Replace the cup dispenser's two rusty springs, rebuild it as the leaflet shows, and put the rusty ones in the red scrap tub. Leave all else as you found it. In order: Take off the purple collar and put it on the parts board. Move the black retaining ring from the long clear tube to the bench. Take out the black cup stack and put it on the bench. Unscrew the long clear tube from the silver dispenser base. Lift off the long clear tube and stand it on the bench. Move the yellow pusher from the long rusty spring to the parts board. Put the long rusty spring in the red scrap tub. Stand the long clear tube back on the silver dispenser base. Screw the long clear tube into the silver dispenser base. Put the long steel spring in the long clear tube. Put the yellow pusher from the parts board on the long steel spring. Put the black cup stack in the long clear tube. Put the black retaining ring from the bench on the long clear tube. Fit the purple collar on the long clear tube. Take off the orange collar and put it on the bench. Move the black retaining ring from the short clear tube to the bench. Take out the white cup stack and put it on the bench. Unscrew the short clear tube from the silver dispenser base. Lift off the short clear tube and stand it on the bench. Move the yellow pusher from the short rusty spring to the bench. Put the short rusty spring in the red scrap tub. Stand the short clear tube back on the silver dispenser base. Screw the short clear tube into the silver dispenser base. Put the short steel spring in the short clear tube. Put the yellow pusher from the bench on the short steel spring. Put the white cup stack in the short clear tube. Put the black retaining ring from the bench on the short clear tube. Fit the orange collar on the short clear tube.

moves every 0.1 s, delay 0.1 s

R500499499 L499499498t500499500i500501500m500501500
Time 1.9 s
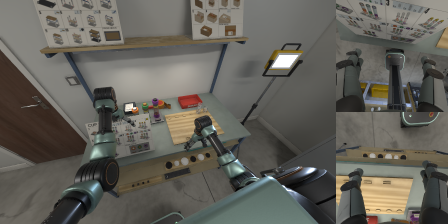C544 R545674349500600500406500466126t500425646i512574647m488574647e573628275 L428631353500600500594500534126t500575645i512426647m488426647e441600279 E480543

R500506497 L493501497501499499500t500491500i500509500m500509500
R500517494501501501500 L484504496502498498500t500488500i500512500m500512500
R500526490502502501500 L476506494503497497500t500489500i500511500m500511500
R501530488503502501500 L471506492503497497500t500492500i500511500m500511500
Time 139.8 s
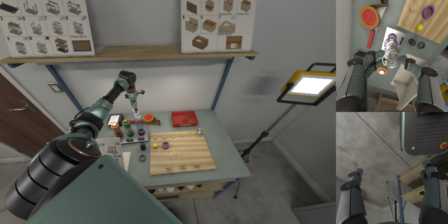C544 R556765193512599509421504562126t500425646i512574647m488574647e535630173 L440631399498600502538502408033t500526645i512477646m488476646e413593326 E535543

hold
hold
hold
L500507499
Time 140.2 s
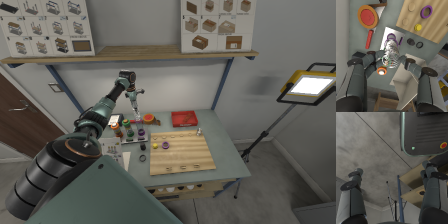C544 R556765193512599509421504562126t500425646i512574647m488574647e535630173 L440632400499600499538499408033t500526645i512477646m488476646e415593328 E535543

L500516499
L500527498
L501533498
L501536498
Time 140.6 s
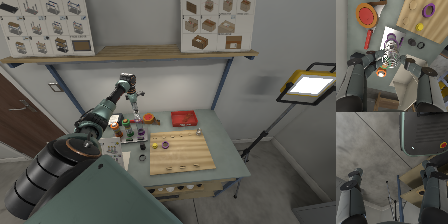C544 R556765193512599509421504562126t500425646i512574647m488574647e535630173 L439639400499600499538499408033t500526645i512477646m488476646e416596327 E535543

L500535498
L500527498
L500519499
L501509499
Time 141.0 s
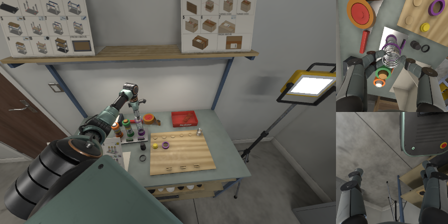C544 R556765193512599509421504562126t500425646i512574647m488574647e535630173 L440654400499600499538499408033t500526645i512477646m488476646e418601324 E535543

hold
hold
L500498498500501500500t500490497i500507498m500509497
L500498498500502500500t500497499i500502499m500503499
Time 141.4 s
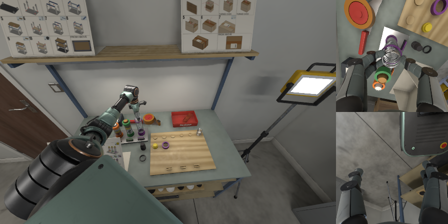C544 R556765193512599509421504562126t500425646i512574647m488574647e535630173 L440656400499600499538499407033t500526645i512477646m488476646e419602324 E535543

L500498499500503500500t500501500i500499500m500499500
L501497499500503500500t500502500i500498500m500498500
L501490498t500503500i500497500m500497500
L504483498t500504500i500496500m500496500
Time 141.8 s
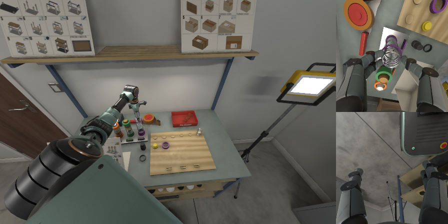C544 R556765193512599509421504562126t500425646i512574647m488574647e535630173 L440656400499600499534499406037t500528645i512475646m488474647e419602324 E535543

L513481496500499500500t500512500i500487500m500487500
L524485493t500519500i500480500m500480500
L535499487501498500500t500519500i500479500m500480500
L542514481
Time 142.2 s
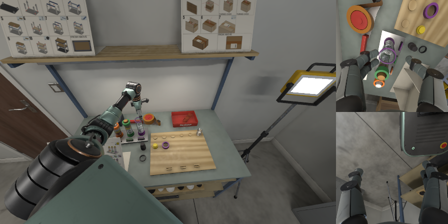C544 R556765193512599509421504562126t500425646i512574647m488574647e535630173 L447650398499600499535499406067t500543645i512460647m488459647e421601325 E535543

L540528475
L535535471500499499500
L529540469
L523542468
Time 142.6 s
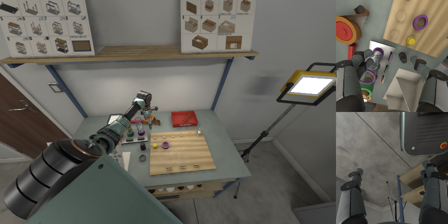C544 R556765193512599509421504562126t500425646i512574647m488574647e535630173 L462662388500600500537500407085t500552645i512450646m488450647e427611319 E535543

L519546467500499500500
L516546467
L511542469
L507536473
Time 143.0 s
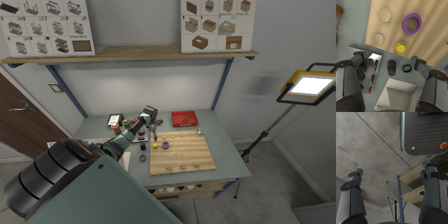C544 R556765193512599509421504562126t500425646i512574647m488574647e535630173 L470682375500600499538499408085t500552645i512449646m488450647e431622307 E535543

L504526480
L502516487
L501508493
hold
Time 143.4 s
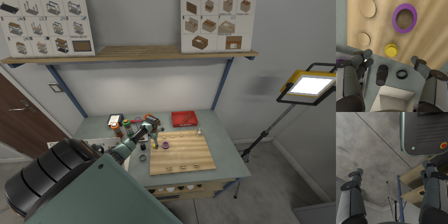C544 R556765193512599509421504562126t500425646i512574647m488574647e535630173 L472692367500600499538500408085t500552645i512449646m488450647e432626300 E535543

L500499500501500500500
hold
hold
hold
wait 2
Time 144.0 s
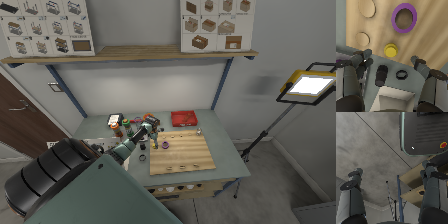C544 R556765193512599509421504562126t500425646i512574647m488574647e535630173 L472692368500600500538500408085t500552645i512449646m488450647e432626299 E535543

hold
L499499500
hold
L500499499
hold
L500505499t500489500i500509500m500508500
L500516499t500485500i500512500m500512500
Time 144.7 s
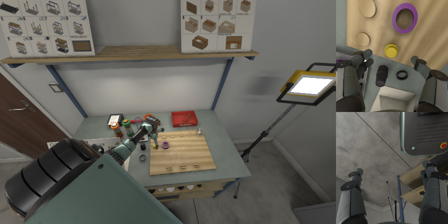C544 R556765193512599509421504562126t500425646i512574647m488574647e535630173 L472692368500600500538500408085t500552645i512449646m488450647e432626299 E535543

L500523499t500488500i500512500m500512500
L501525499i500512500m500512500
L501520499t500492500i500512500m500512500
L500512499t500489500i500512500m500512500
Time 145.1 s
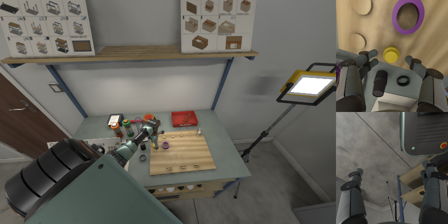C544 R556765193512599509421504562126t500425646i512574647m488574647e535630173 L472701368500600500538500408058t500538645i512463646m488463647e436627299 E535543

Lt500488500i500512500m500512500
L500500499t500488500i500511500m500511500
Lt500498499i500501499m500502499
Lt500494498i500503499m500505498
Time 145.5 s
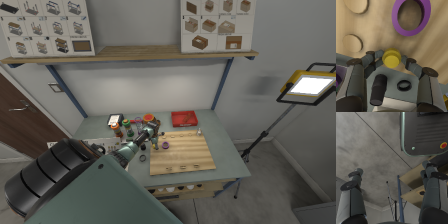C544 R556765193512599509421504562126t500425646i512574647m488574647e535630173 L472705368500600500538500407036t500528646i512475647m488474647e437627299 E535543

Lt500489496i500507497m500509497
Lt500487496i500508498m500510497
Lt500487496i500510497m500511497
L500495499i500509498
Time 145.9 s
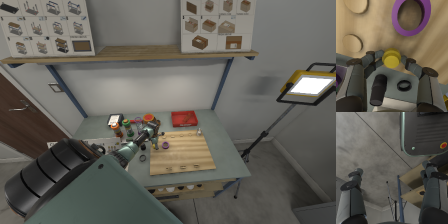C544 R556765193512599509421504562126t500425646i512574647m488574647e535630173 L472705368500600500538500408035t500527645i512475646m488475647e437627299 E535543

L499488499
L498477502499500499500
L496466505498500499500
L493457510497500499500
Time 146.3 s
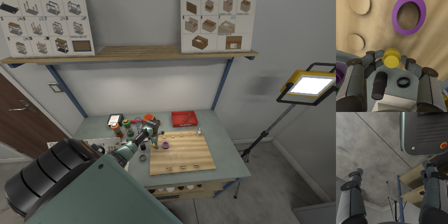C544 R556765193512599509421504562126t500425646i512574647m488574647e535630173 L472700368500600500538500408035t500527645i512475646m488475646e435627299 E535543

L489450515496500499500
L486449519496500498500
L484450521496500498500
L482451522496500498500
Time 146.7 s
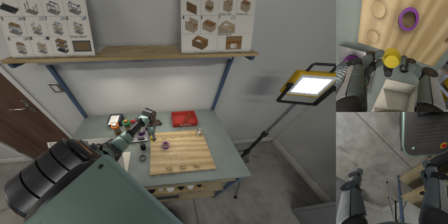C544 R556765193512599509421504562126t500425646i512574647m488574647e535630173 L468680374502600495538495408035t500527645i512475646m488475646e428621307 E535543

L480452524496500499500
L476454526496500499500
L474457526496500499500
L470464526497500499500
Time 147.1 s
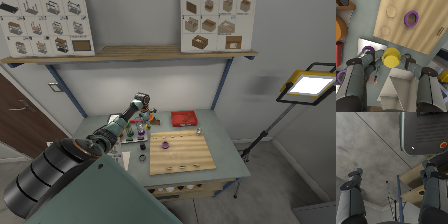C544 R556765193512599509421504562126t500425646i512574647m488574647e535630173 L459660385504599489538489408035t500527645i512475646m488475646e424610319 E535543

L466470528497500499500
L466482525497500499500
L470497519
L478508512
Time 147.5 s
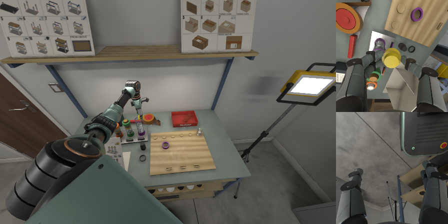C544 R556765193512599509421504562126t500425646i512574647m488574647e535630173 L446648396507599484537483409035t500527645i512475646m488475646e424599328 E535543

L488512505
L496510500
L499504499
hold
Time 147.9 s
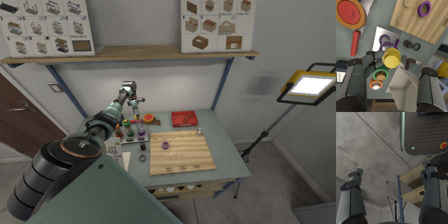C544 R556765193512599509421504562126t500425646i512574647m488574647e535630173 L439653400507598484537482409035t500527645i512475646m488475646e426597330 E535543

hold
L501499498
L501500498501500500500
L501503497502500500500
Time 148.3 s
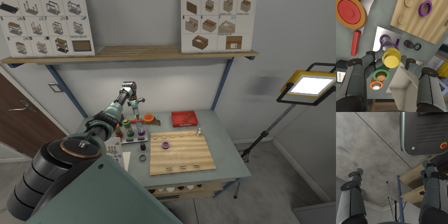C544 R556765193512599509421504562126t500425646i512574647m488574647e535630173 L439653400506599484537483409035t500527645i512475646m488475646e426597330 E535543

L500504497
L499504498
L499502501
L499500503
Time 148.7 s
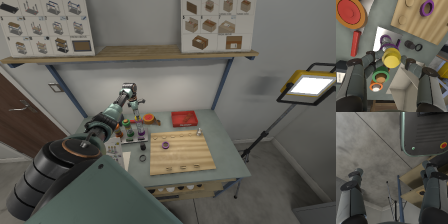C544 R556765193512599509421504562126t500425646i512574647m488574647e535630173 L439655400506599486537484409035t500527645i512475646m488475646e425598329 E535543

L499499503502499501500
L499499500506500502500
L500499498508500503500
L500500497509500504500
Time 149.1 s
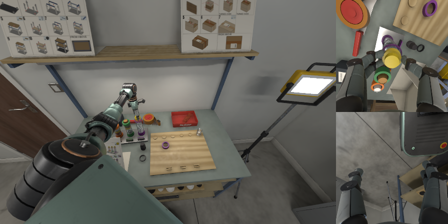C544 R556765193512599509421504562126t500425646i512574647m488574647e535630173 L439656401505599489538488408035t500527645i512476646m488475646e424599329 E535543

L501500497508500503500
L502500496507500502500
L502500497504500502500
L501499497502500501500
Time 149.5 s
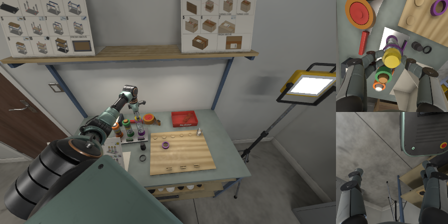C544 R556765193512599509421504562126t500425646i512574647m488574647e535630173 L439656401500600500538500408035t500527645i512476646m488475646e418601324 E535543

hold
hold
hold
hold
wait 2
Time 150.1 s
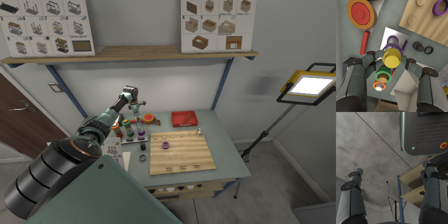C544 R556765193512599509421504562126t500425646i512574647m488574647e535630173 L439656400500600502538502408035t500527645i512476646m488475646e417602323 E535543

L501499498
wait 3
L501498498500501500500t500493499i500504499m500505499
L501498498500502500500t500499500i500501500m500501500
L500498498500503500500t500502500i500499500m500499500
L500497498500503500500t500503500i500498500m500498500
